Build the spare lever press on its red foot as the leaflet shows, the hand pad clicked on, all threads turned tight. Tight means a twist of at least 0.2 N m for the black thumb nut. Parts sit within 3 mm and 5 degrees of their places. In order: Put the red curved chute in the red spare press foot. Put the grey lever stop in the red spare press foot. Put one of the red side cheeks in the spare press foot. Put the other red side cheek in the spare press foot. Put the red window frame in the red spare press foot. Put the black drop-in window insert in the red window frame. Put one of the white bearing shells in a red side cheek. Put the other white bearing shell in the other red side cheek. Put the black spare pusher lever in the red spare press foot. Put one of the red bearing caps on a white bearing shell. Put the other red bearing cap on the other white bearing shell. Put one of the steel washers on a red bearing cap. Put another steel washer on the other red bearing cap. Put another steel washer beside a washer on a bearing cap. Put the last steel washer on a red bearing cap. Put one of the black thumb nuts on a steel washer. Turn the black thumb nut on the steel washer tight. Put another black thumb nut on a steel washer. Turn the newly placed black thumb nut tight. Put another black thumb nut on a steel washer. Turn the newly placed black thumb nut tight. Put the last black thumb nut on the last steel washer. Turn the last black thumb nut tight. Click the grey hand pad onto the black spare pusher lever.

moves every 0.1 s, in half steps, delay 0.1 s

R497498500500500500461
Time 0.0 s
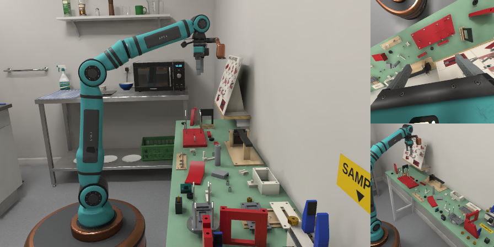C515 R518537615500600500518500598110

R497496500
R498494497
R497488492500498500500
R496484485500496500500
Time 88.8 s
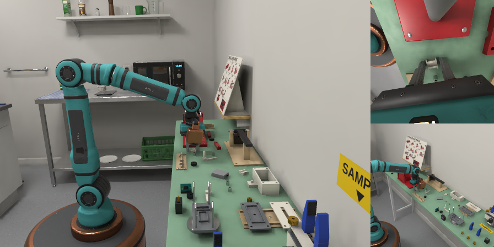C515 R506623570500600500599500515037

hold
R498498501500500500463
hold
hold
hold
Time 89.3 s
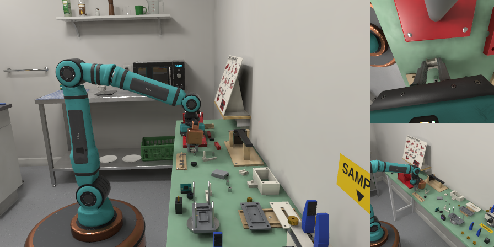C515 R506623570500600500599500515023

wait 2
R497496500
R499490498
R499478498
R498462501
R498436504
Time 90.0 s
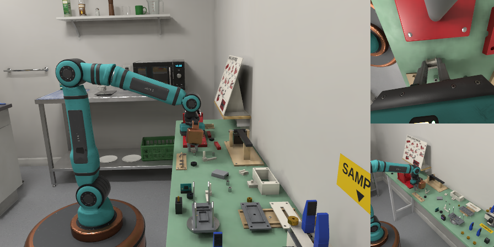C515 R506622570500600500599500515024

R497410510
R495384524501502502500
R494368542
R492368572504504502500
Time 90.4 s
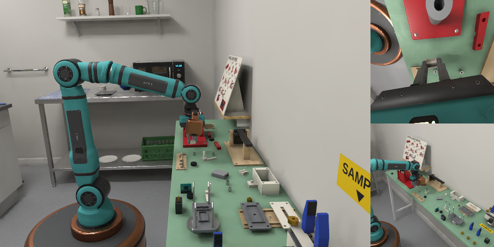C515 R506610572500600500599500515024

R488376600505506504500
R485396629506508505500
R483414649508510507500
R482430665508510507500
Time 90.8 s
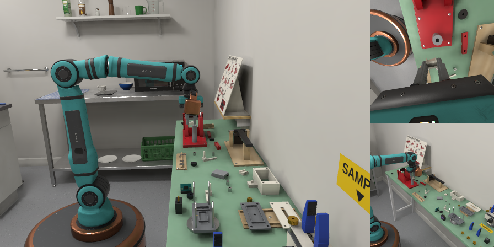C515 R504589588498600502599502511024

R480442671508510507500
R479454674508510507500
R478470670509510508500
R480496656509510508500
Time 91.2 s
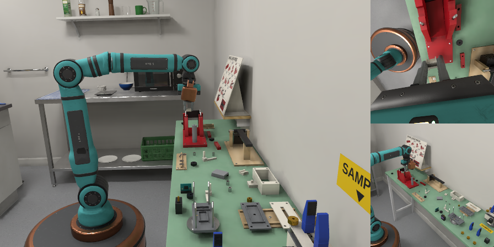C515 R502580614495600505600505506024

R483522636506508508500
R488550600505506506500
R491570567
R494572535
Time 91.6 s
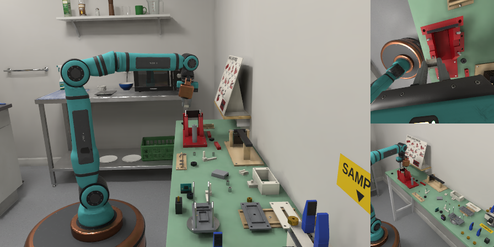C515 R500582632492599507600508502024

R497562515
R498542504
R497524500
hold
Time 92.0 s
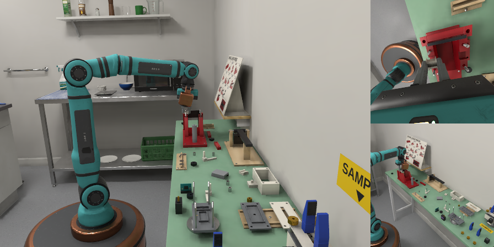C515 R499593637491599508600509501024

hold
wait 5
R498498497
hold
hold
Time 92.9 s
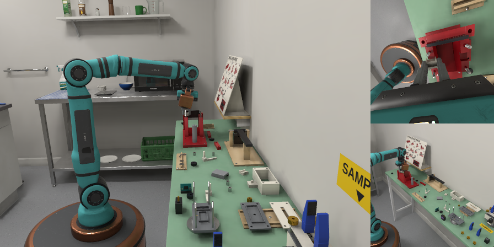C515 R499594637491599508600509501024

R499502498
R499504498
R499506498
R499506498
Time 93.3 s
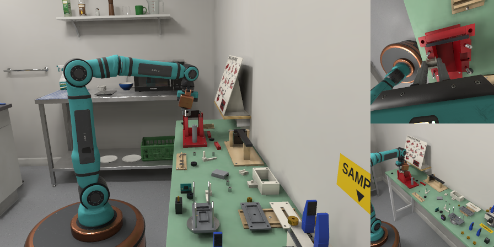C515 R499595637491599508600509501024

R496504498
R495502496
R494500495
R492500493500500497500
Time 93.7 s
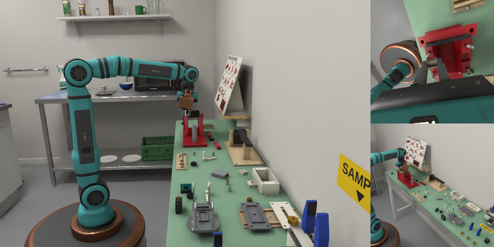C515 R499596637491599508600509501024

R494502495495500494500
R496504498492500489500
R497508500486500485500
R500510500486500485500
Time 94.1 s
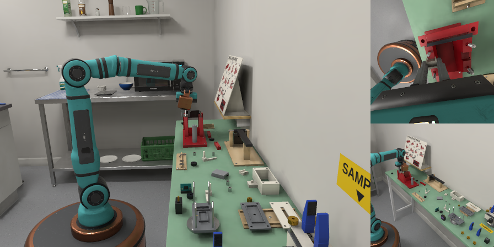C515 R499597636495600505600505501024

R500512500489500488500
R500512500
R497508500
hold
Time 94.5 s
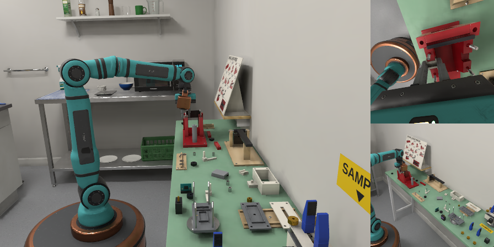C515 R499599636500600500600500501024

hold
hold
hold
R499500498500500500510
R499500498500500500507
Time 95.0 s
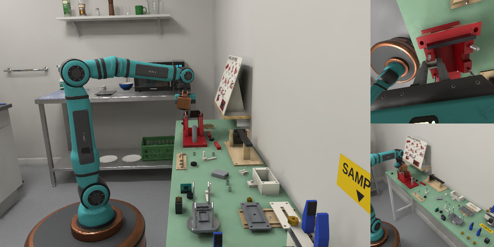C515 R499599637500600500600500501025

hold
hold
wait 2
R497494500500500500506
R497490500
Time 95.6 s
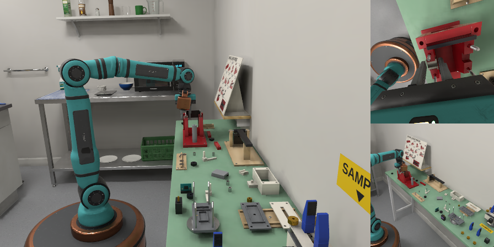C515 R499599637500600500600500501037

R497478500
R498462497
R502440489
R507424477
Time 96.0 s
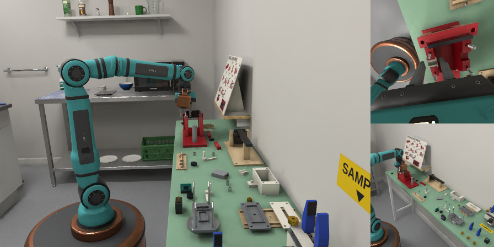C515 R499596637500600500600500501037

R520422447500496500500
R533432415500492500500
R547454381500488500500
R557476356500486500500
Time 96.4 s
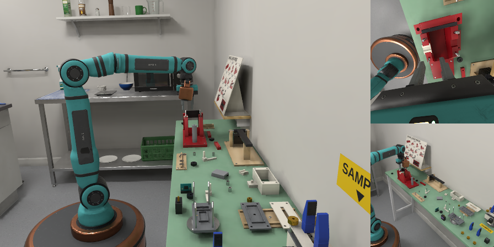C515 R503585628500600500600500503037

R563494342500484500500
R565506335500484500500
R566514332499484498500
R567518331499484498500
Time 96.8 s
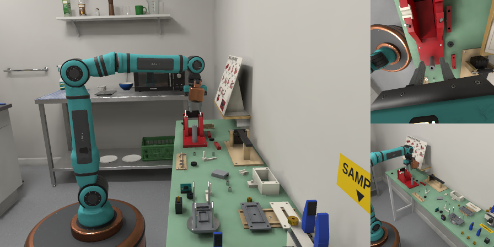C515 R514584601500600501599500513037

R567518331499484498500
R569520329497484500500
R569520329497484500500
R569520329497482500500
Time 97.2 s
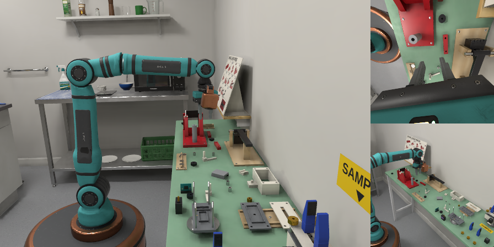C515 R525587575499600501598500521037

R569520329499482498500
R569520329499482498500
R567520331499484498500
R567520331497484500500
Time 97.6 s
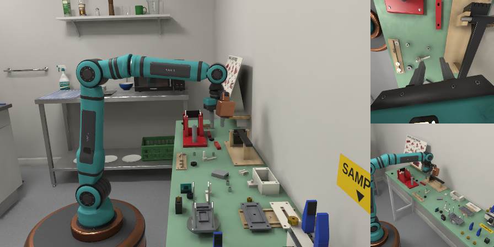C515 R535590552500600501596500530037

R567522331497484500500
R567526333497484500500
R564538343497484500500
R558550358499486498500
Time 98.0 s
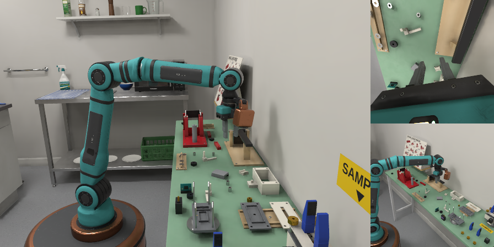C515 R545594526499600501593500538037

R545564388499490498500
R531574419499492498500
R519570453
R510560477
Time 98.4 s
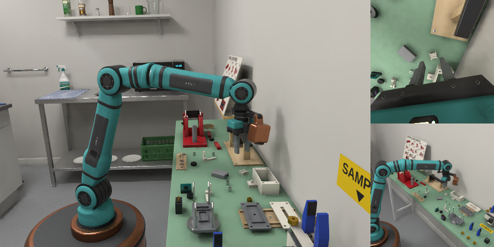C515 R553605508500600501590500543037

R503540490
R500524497
hold
R498504501
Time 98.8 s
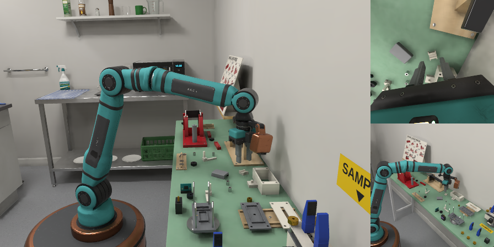C515 R553611507500600500590500544037

hold
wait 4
R498496504
R499496506
hold
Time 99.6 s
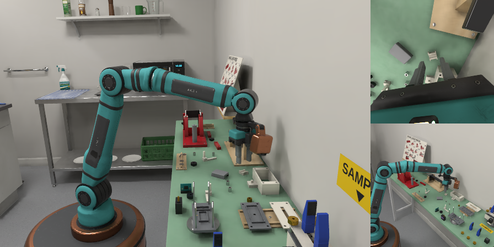C515 R553611507500600500590500544037

hold
R500498503
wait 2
R498508501
R498522501
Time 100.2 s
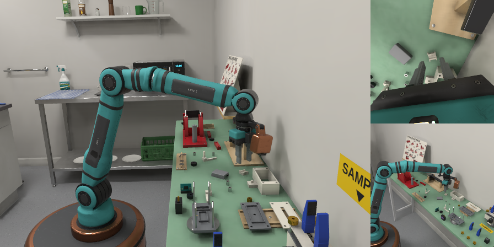C515 R554611507500600500590500544037

R500544503
R500560503
R500558503
R498546501
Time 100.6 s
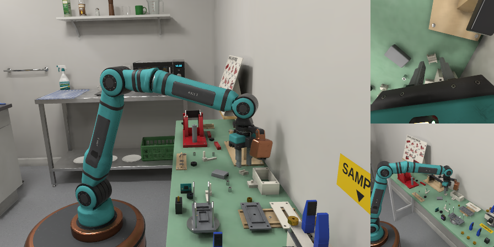C515 R554617507500600500590500544037

R498526501
hold
hold
hold
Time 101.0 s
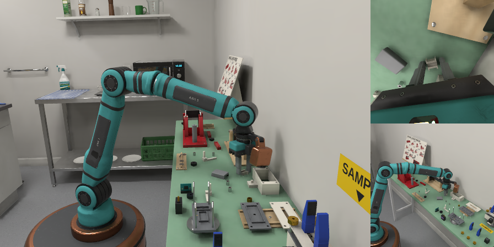C515 R554623507500600500590500544037

hold
R498498501500498500463
hold
hold
hold
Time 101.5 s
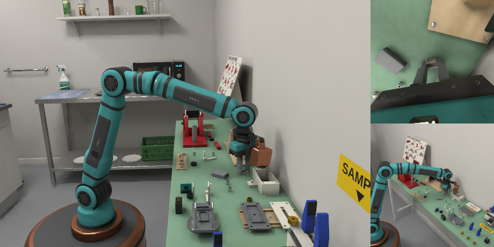C515 R554623507500600500590500544023

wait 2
R498496501
R498492501
R498480501
R498464504
R496442508500502500500
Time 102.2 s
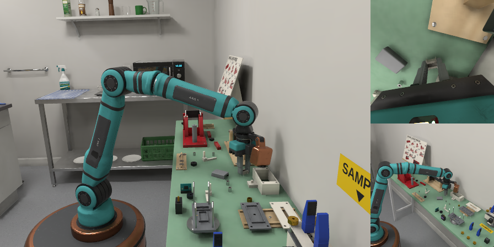C515 R554622507500600500590500544024

R495424519
R487412545500504500500
R480410573502508499500
R470418606500510497500
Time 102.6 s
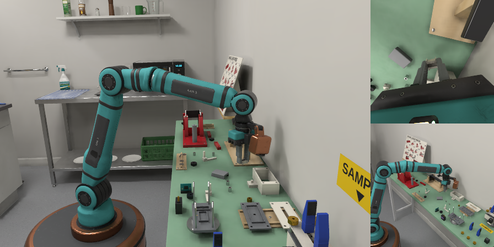C515 R552609512500600501591500542024

R464430631502512496500
R459442647503514498500
R456450657503516498500
R456456660506516498500
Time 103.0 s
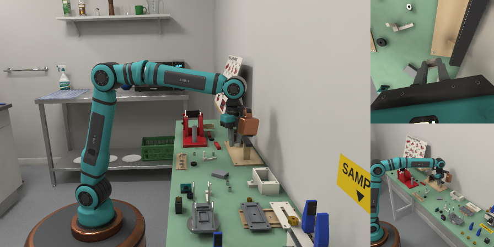C515 R547599534502600501593498536024

R455458662506516498500
R454458664506516498500
R454458664506516498500
R454458664506516498500
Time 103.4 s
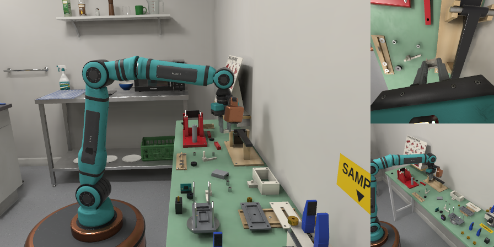C515 R541594556503600503596496528024

R454458664506516498500
R455458662506516498500
R454458664506516498500
R455458662506516498500
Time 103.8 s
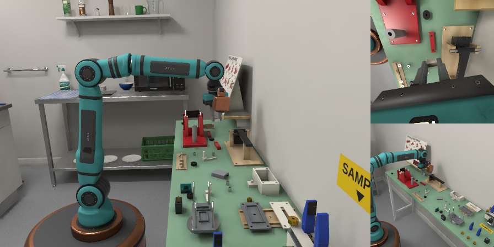C515 R533587584505600505598494519024

R455458662506516498500
R455458662506516498500
R454460661506516498500
R454466658506514498500
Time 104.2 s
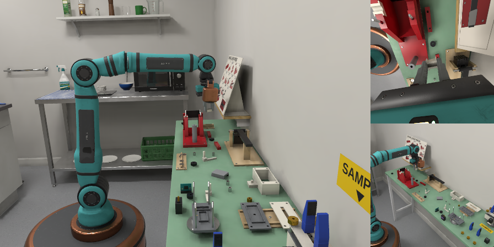C515 R527581606507600506599493511024

R457478651506514498500
R461506633504512499500
R468536610504510499500
R477562575504508499500
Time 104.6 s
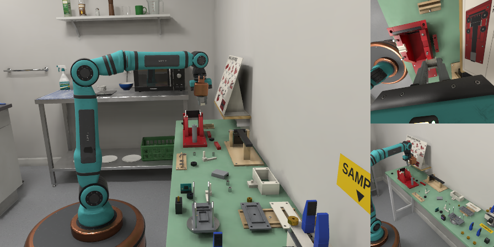C515 R521579629508599507600491503024

R486576548
R493570523
R494558509
R497538502
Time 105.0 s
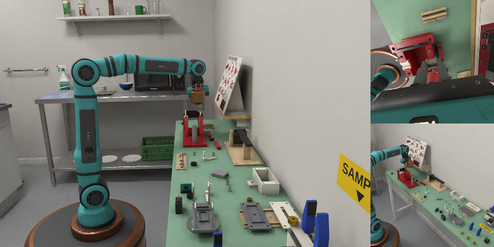C515 R519591637509599509600491500024

R497520500
hold
hold
hold
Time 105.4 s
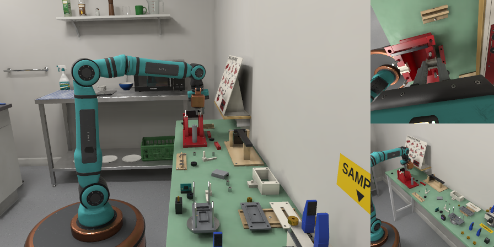C515 R519594637509599509600491500024

hold
hold
R498498497
R496498495
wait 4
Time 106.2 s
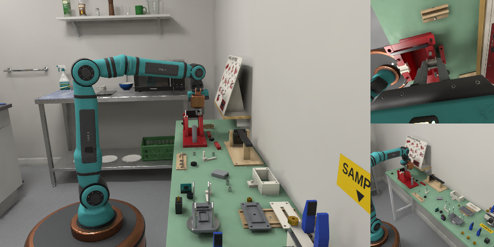C515 R519594637509599509600491500024

R498502497
R498504497
R498506497
R499506498
R500504497
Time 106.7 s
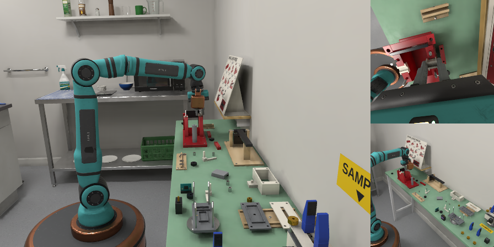C515 R519595637509599509600491500024

R502502496
R502500493
R502500493498500501500
R499500496496500505500
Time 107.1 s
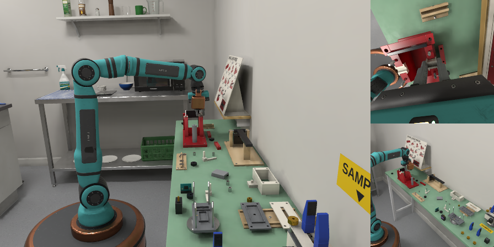C515 R519596637509599509600491500024

R500504497490500510500
R499508498485500514500
R497512500484500515500
R497514500
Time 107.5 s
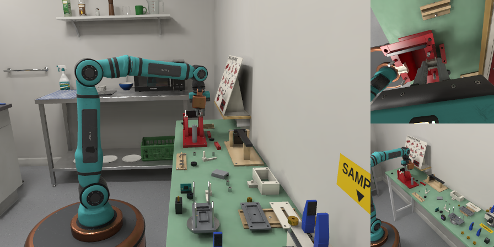C515 R519597637504600504600496500024

R497512500
R497508500
hold
hold
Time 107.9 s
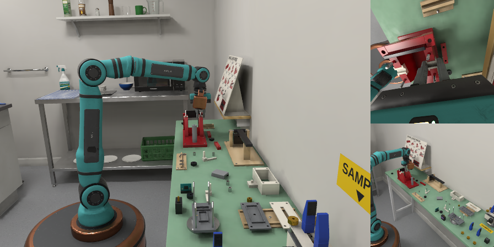C515 R519599637500600500600500500024

hold
R497498500500500500510
R497498500500500500507
hold
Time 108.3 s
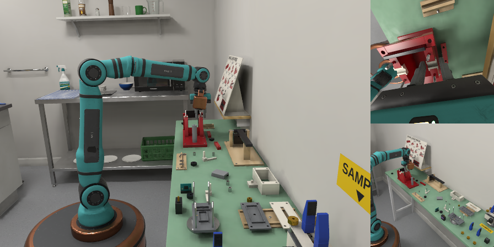C515 R519599637500600500600500500032

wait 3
R498496497500500500510
R498492497
R499482496
R500468493
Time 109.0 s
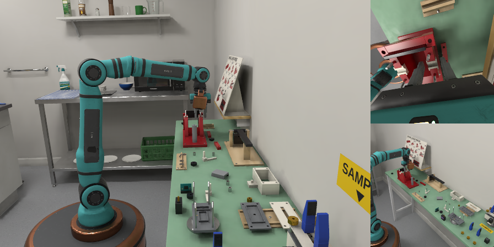C515 R519598637500600500600500501041

R504450479
R508436461
R518432431
R527436404
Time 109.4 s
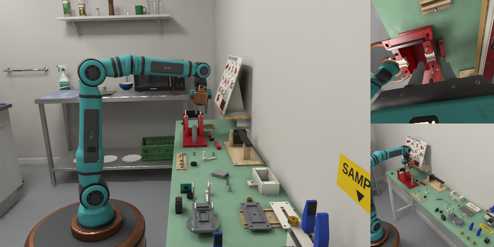C515 R520592633500600500600500500041

R538446378
R549458362
R562468354
R575474355
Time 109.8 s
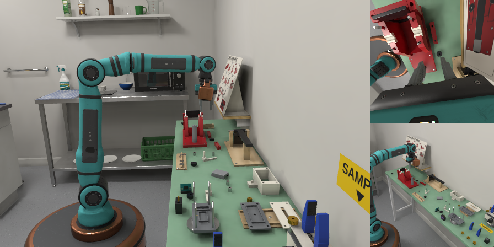C515 R528583612500600501600500501041

R589478359
R598482365
R606486372
R609494376
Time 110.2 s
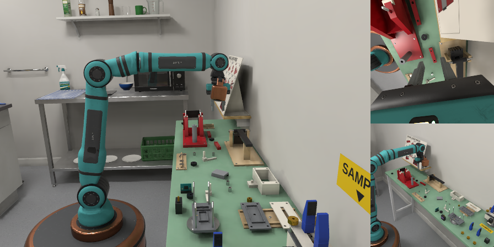C515 R541580594499600501600500501041

R608508388
R599524399
R577542423
R553556447
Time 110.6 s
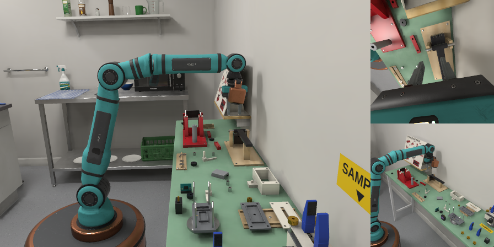C515 R557582576499600501600501501041

R527558469
R513552485
R504534495
R500520497
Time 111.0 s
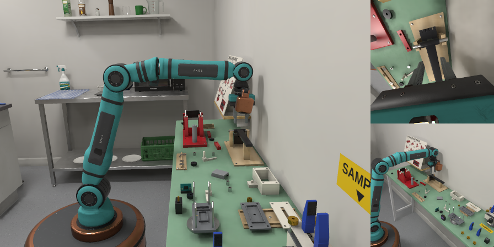C515 R563591571500600500600500501041

hold
hold
hold
hold
hold
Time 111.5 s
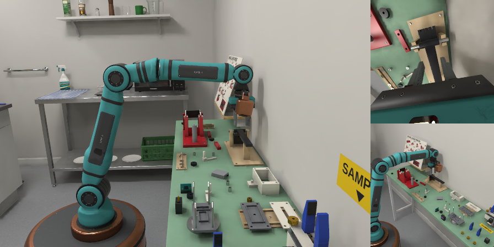C515 R563593571500600500600500500041

hold
R498498501
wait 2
R498508501
R498522501
R498544501
R497558500
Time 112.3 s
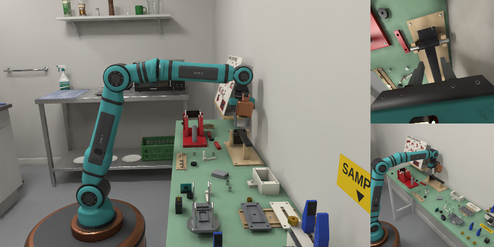C515 R563596571500600500600500500041

R497558500
R499546498
R497528500
hold
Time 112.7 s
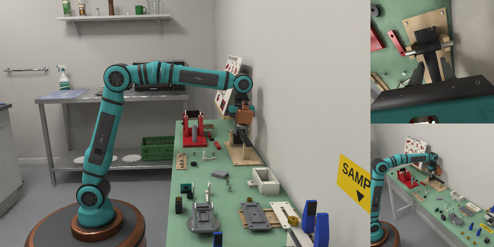C515 R563604571500600500600500501041

R497502500
hold
hold
R499498498500500500460
hold
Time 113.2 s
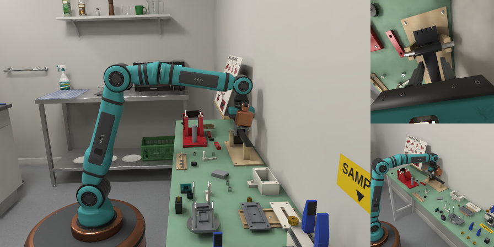C515 R563605571500600500600500500039

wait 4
R497496500
R497492500
R497480500
R498462501
